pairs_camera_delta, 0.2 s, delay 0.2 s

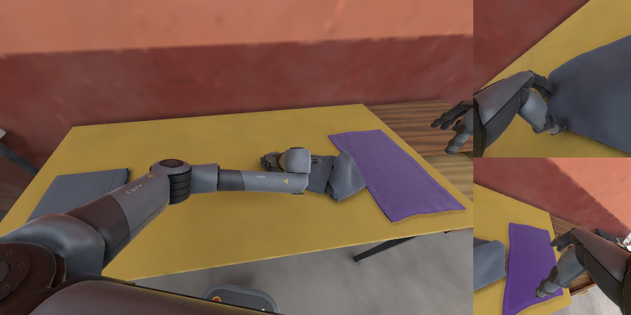R 559 -59 467, 1 66 75, 46 -67 59, 93, tips 16 -8 123, 29 101 125, 6 102 125, -18 102 121. L 158 58 729, 0 66 75, 34 71 -62, 67, tips 17 -5 123, 27 -89 125, 6 -89 124, -16 -88 121. Base. Head 9 49. Camera 793, 0 -66 -75

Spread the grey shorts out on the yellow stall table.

R: position x=+0 y=+0 z=+1 grip=+1 thumb thumb_x=+0 thumb_y=+0 thumb_z=+0 index index_x=+0 index_y=+0 index_z=+0 middle middle_x=+0 middle_y=+0 middle_z=+0 ring ring_x=+0 ring_y=+0 ring_z=+0 | L: position x=+0 y=+2 z=+2 rotation rx=-0.5 ry=+0.0 rz=+0.0 grip=-38 thumb thumb_x=+1 thumb_y=-25 thumb_z=-2 index index_x=-1 index_y=+16 index_z=-1 middle middle_x=+0 middle_y=+11 middle_z=-1 ring ring_x=+1 ring_y=+10 ring_z=+0 | base forward=+0 left=+0 turn_left=+0.0 | head pan=+0.1 tilt=-0.1
